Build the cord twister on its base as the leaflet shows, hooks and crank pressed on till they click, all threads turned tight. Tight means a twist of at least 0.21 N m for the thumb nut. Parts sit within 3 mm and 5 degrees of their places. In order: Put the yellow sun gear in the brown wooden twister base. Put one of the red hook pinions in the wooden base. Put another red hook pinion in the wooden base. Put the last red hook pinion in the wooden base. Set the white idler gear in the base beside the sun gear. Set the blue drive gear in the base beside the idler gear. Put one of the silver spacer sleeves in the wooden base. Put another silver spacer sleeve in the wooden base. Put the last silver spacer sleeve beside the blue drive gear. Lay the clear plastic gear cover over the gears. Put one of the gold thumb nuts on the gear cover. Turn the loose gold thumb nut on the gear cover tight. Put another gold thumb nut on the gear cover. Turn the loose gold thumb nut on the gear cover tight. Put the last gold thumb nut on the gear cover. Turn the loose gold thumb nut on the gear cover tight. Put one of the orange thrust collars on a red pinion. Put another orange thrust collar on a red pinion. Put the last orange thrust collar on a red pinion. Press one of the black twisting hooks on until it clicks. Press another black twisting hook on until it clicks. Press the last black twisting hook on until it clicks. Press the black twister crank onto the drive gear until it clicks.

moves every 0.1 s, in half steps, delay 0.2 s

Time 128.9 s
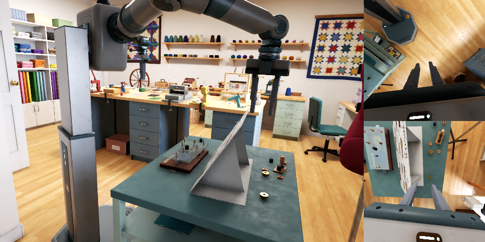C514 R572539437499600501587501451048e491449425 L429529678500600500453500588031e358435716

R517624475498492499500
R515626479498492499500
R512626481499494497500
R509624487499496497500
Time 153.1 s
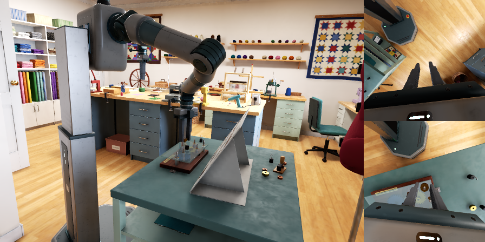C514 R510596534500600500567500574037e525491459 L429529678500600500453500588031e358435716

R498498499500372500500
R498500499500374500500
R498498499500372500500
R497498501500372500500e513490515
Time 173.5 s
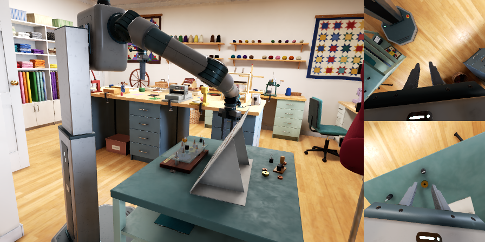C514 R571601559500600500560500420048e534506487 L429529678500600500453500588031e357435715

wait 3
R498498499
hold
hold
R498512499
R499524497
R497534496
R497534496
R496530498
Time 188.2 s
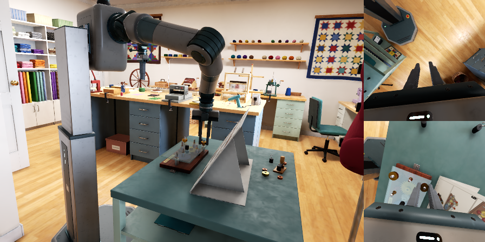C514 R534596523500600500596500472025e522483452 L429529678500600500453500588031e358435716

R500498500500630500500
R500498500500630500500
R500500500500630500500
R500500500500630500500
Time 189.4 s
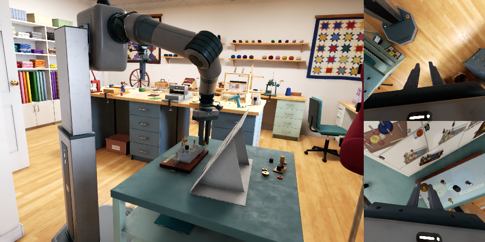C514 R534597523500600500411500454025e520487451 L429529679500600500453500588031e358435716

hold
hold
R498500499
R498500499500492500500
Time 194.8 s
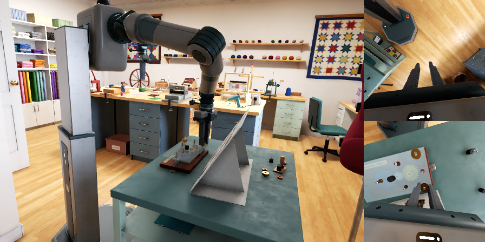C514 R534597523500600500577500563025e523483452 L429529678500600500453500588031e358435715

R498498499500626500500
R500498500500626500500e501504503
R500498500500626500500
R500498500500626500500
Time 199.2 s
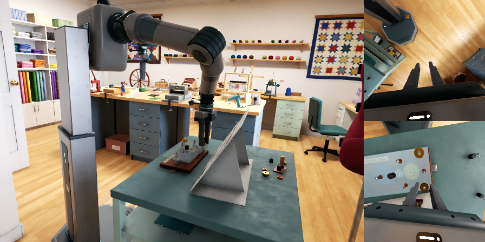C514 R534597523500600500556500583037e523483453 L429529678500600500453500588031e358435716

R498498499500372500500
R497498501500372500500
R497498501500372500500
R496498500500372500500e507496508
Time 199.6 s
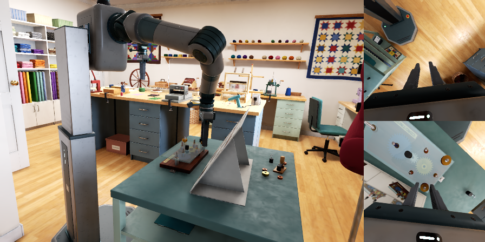C514 R534597523500600500482500598037e523483453 L429529678500600500453500588031e358435716

R496498498500380500500
R498498499500416500500
hold
hold
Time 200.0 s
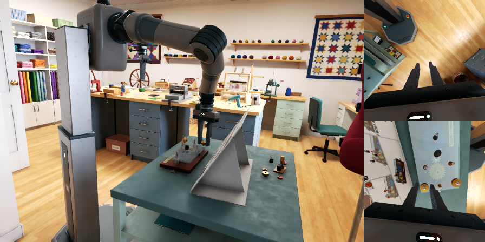C514 R534597523499600500419500559037e524482454 L429529678500600500453500588031e358435716

R498498499500498500463
hold
hold
hold
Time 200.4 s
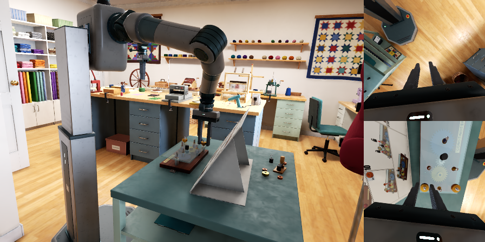C514 R534597524499600500413499550025e524481454 L429529678500600500453500588031e358435716

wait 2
R498498499499544497500
R498498499499588497500
R498498499499620497500
R498498499500628500500
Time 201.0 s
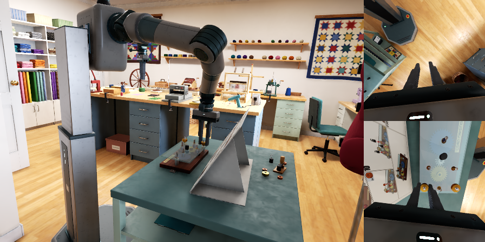C514 R534597524499600500416499555025e524482454 L429529679500600500453500588031e358435716

R498498499500630500500
R498498499500630500500
R498498499500630500500
R498498499500630500500e500502500
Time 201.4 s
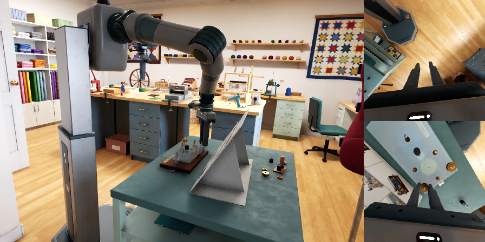C514 R534597523500600500477500597025e523483453 L429529678500600500453500588031e358435716

R498498499500630500500
R498498499500628500500
R498498499500628500500
R498498499500630500500
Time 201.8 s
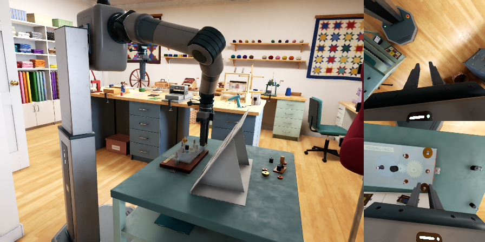C514 R534597523500600500554500584025e523483453 L429529678500600500453500588031e358435716

R498498499500630500500
R498498499500630500500
R498498499500630500500e501504503
R500498500500630500500
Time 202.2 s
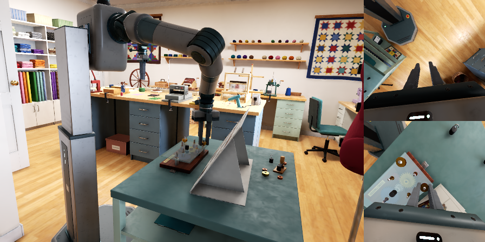C514 R534597523500600500598500521025e522484452 L429529678500600500453500588031e358435716

R500498500500630500500
R500498500500630500500
R500498500500630500500
R500498500500628500500
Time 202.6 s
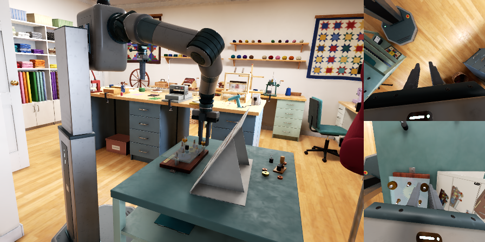C514 R534597523500600500583500444025e522485452 L429529678500600500453500588031e358435716

R500498500500628500500
R500498500500630500500
R500498500500630500500
R500498500500630500500e501504503
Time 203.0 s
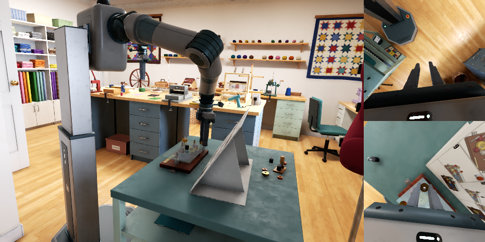C514 R534597523500600500519500402025e521486452 L429529678500600500453500588031e358435716

R500498500500630500500
R500498500500630500500
R501498498500630500500
R499498497500622500500
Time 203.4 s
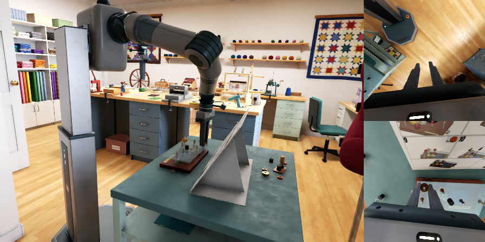C514 R534597523500600500442500418025e520487451 L429529678500600500453500588031e358435716

R499498497500584500500
R499498497500542500512
hold
hold
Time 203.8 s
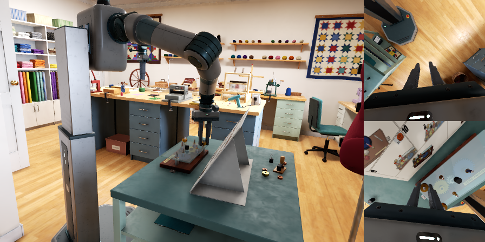C514 R534597524500600500403500476025e520488451 L429529679500600500453500588031e358435715

R497498501
R497498501500492500500
R497498501500456500500
R497498501500416500500
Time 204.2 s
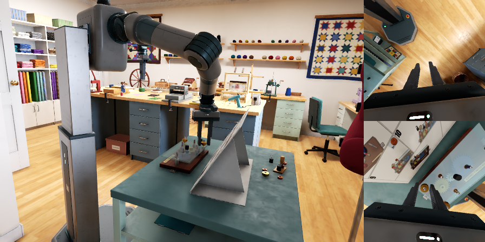C514 R534597523500600500402500482037e520487451 L429529678500600500453500588031e358435716

R497498501500386500500
R498498499500376500500
R498498499500372500500
R498498499500372500500e508492506
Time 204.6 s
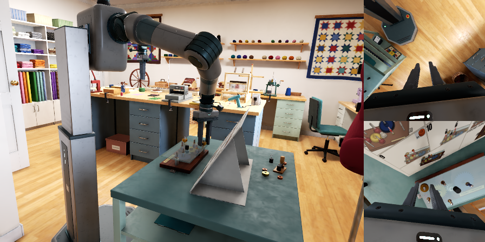C514 R534597523500600500423500436037e520487451 L429529678500600500453500588031e358435715

R498498499501372498500
R498498499501374498500
R496498500500374500500
R497498501500372500500
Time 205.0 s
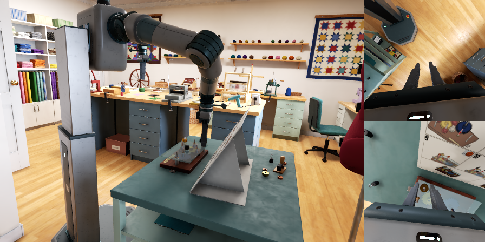C514 R534597523500600500491500400037e521486452 L429529678500600500453500588031e358435716

R498498499500372500500
R498498499500372500500
R498498499500372500500
R498498499500372500500
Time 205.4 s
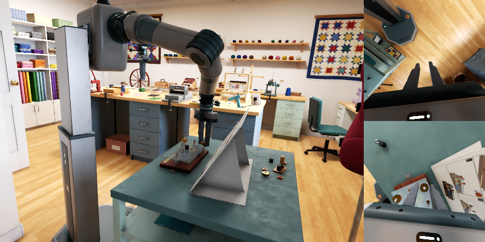C514 R534597523500600500564500423037e521485452 L429529678500600500453500588031e358435716

R498498499500374500500
R498498499500374500500e508492506
R498498499500372500500
R498498499500372500500
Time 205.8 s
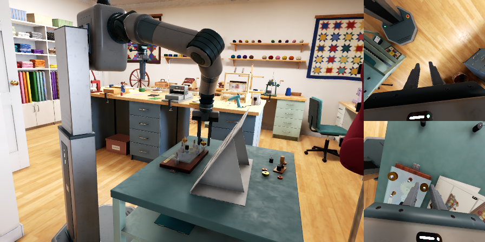C514 R534597523500600500600500491037e522485452 L429529678500600500453500588031e358435716

R497498501500372500500
R497498501500374500500
R498498499500374500500
R498498499500372500500
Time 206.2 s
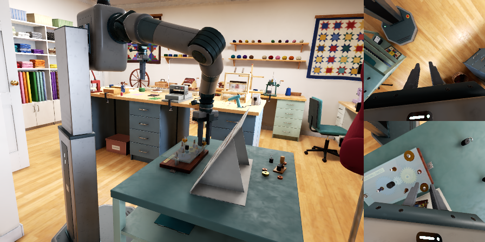C514 R534597523500600500577500564037e523483453 L429529678500600500453500588031e358435716

R498498499500372500500
R498498499500372500500
R498498499500372500500
R498498499500372500500
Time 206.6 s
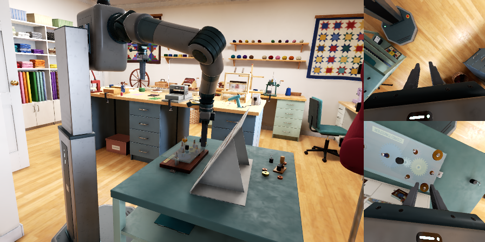C514 R534597523500600500509500600037e523483453 L429529678500600500453500588031e358435715

R498498499498374499500
R498498499498380499500e509494509
R496498500500416500500
R497498501500458500500
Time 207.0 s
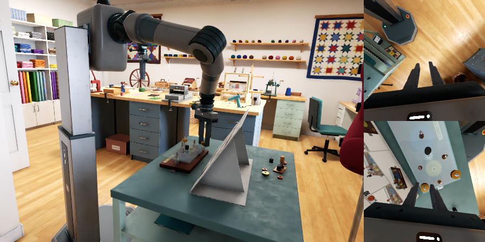C514 R534597523500600500436500577037e523482453 L429529678500600500453500588031e358435715

R498498499500488500500
R498498499500498500463
hold
hold
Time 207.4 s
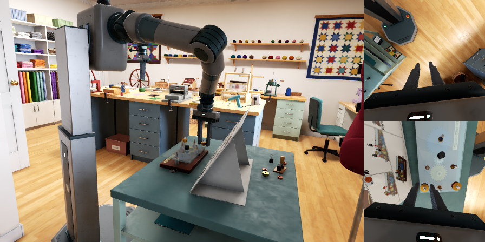C514 R534597523500600500418500557037e524481454 L429529678500600500453500588031e358435716

hold
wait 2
R498498499500542500500
R498498499500584500500
R498498499500616500500
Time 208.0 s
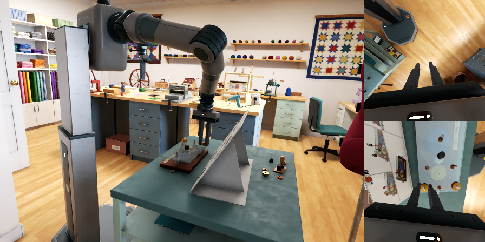C514 R534597523499600500418500557025e524481454 L429529678500600500453500588031e358435716

R498498499500622500500
R498498499498624499500
R498498499498624499500
R498498499500624500500
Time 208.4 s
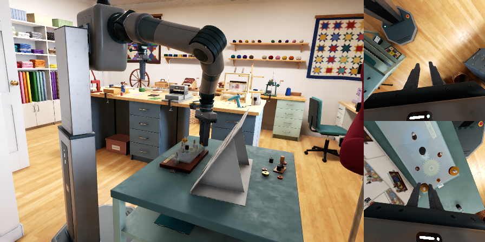C514 R534597523499600500463500593025e524482453 L429529678500600500453500588031e358435716

R498498499500622500500
R498498499500622500500
R498498499500624500500
R498498499500624500500
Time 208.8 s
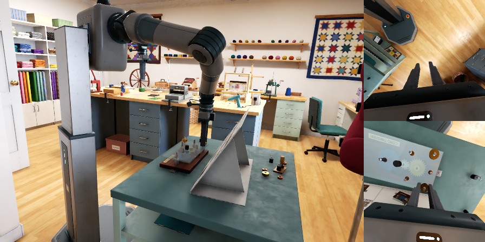C514 R534597523500600500538500593025e523483453 L429529678500600500453500588031e358435716

R498498499500624500500e501504503
R498498499500624500500
R498498499500624500500
R498498499500624500500
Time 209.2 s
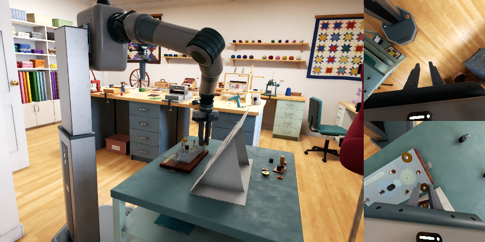C514 R534597523500600500591500541025e522484452 L429529678500600500453500588031e358435716

R498498499500624500500
R498498499500624500500
R498498499500624500500
R498498499500622500500
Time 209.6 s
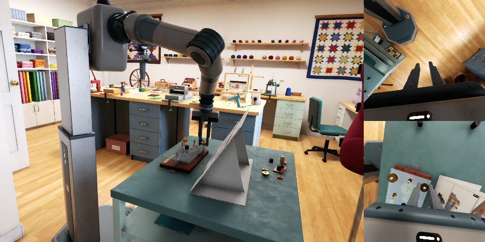C514 R534597523500600500594500467025e522485452 L429529678500600500453500588031e358435715

R498498499500622500500e500502500
R498498499500624500500
R498498499500624500500
R498498499500624500500
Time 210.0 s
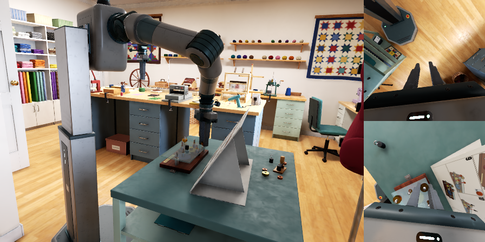C514 R534597523500600500546500411025e521486452 L429529678500600500453500588031e358435716

R498498499500624500500
R498498499500624500500
R498498499500618500500
R498498499500588500500
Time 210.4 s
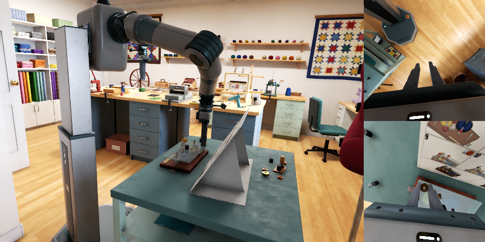C514 R534598523500600500472500404025e521486451 L429529678500600500453500588031e358435716

R498498499500554500500
hold
R498498499500510500500
hold
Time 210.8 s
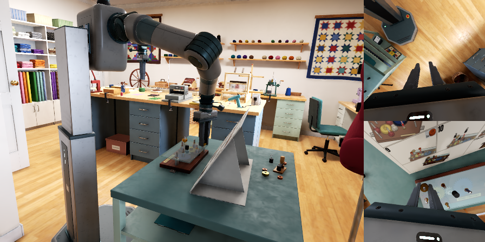C514 R534598523500600500425500434025e520487451 L429529678500600500453500588031e358435716

hold
R498498499500522500500
R498498499500538500500
R498498499500536500500
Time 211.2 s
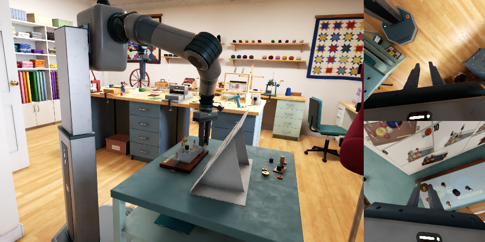C514 R534598523500600500423500437025e520488451 L429529678500600500453500588031e358435716

hold
hold
hold
R498498499500504500512
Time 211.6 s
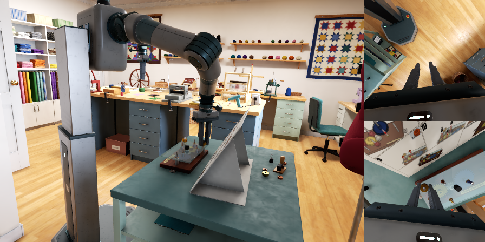C514 R534598523500600500413500450026e520488451 L429529678500600500453500588031e358435716

hold
hold
hold
hold
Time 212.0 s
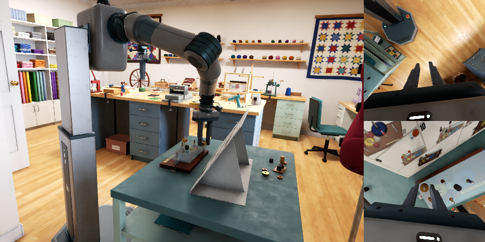C514 R534597523500600500413500451038e520488451 L429529678500600500453500588031e358435715

hold
R501470498
R503440495
R513412488
R522400478500498500511
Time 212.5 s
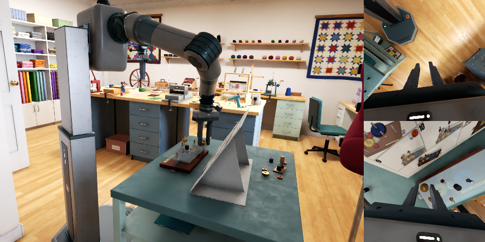C514 R534597523500600500412500452038e520487451 L429529678500600500453500588031e358435716

R539394466
R549392455500496500500
R556392450500496500500
R560392447500496500500
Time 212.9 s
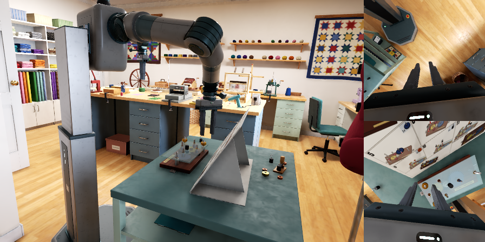C514 R538580520500600500413500451049e519475446 L429529678500600500453500588031e358435716

R560394447500496500500
R560394447500496500500
R560392447500496500500e476454481
R561394445e477464484
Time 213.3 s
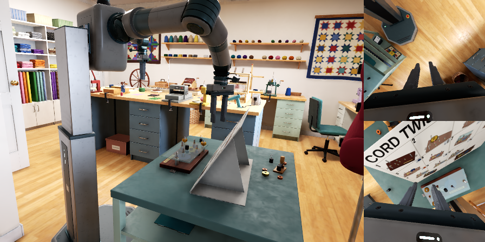C514 R549561511500600500414500449049e515459441 L429529678500600500453500588031e358435716

R563398444500496500500
R565406441500496500500
R574424436500494500500
R582446429
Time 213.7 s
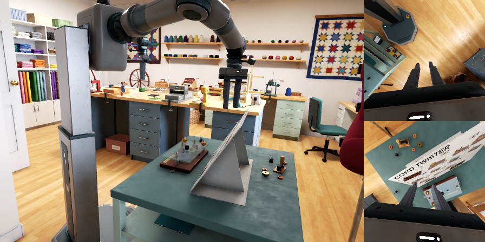C514 R560543501500600500415500447049e510451437 L429529678500600500453500588031e358435716

R587476425498494499500
R588502423498494499500
R577538431
R565568441498496499500
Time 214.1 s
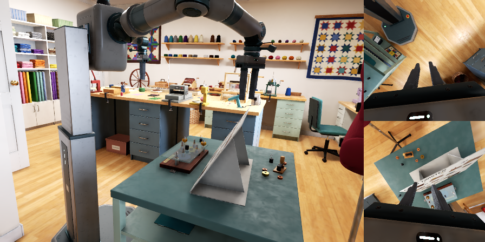C514 R575532489500600501417500444049e509449437 L429529678500600500453500588031e358435716

R549596455
R538612465
R529624472497498496500
R526628475
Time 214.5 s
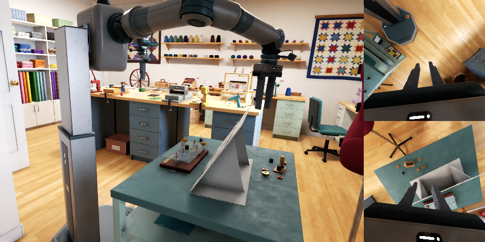C514 R588542478499600501419499442049e514457440 L429529678500600500453500588031e358435716

R521630479499498497500
R518630482
R511632487
R507628490
